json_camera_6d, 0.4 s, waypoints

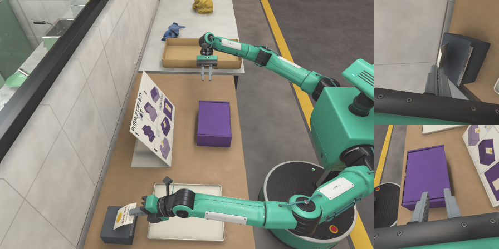R 104 -246 1336, -2 100 -8, -100 -1 4, 27. L -192 315 895, -88 29 38, 48 62 63, 0. Base. Camera 1801, -1 -68 -73
{"right": {"position": [0.104, -0.246, 1.336], "rotation": [-0.038, -0.080, -0.996, -0.999, -0.013, 0.040], "gripper": 0.027}, "left": {"position": [-0.192, 0.315, 0.895], "rotation": [0.059, -0.732, 0.679, 0.475, 0.619, 0.625], "gripper": 0.000}, "base": [0.000, 0.000, 0.000]}

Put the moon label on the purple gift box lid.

{"right": {"position": [0.104, -0.246, 1.336], "rotation": [-0.038, -0.080, -0.996, -0.999, -0.013, 0.039], "gripper": 0.027}, "left": {"position": [-0.130, 0.260, 0.898], "rotation": [0.058, -0.731, 0.680, 0.475, 0.619, 0.625], "gripper": 0.000}, "base": [0.000, 0.000, 0.000]}
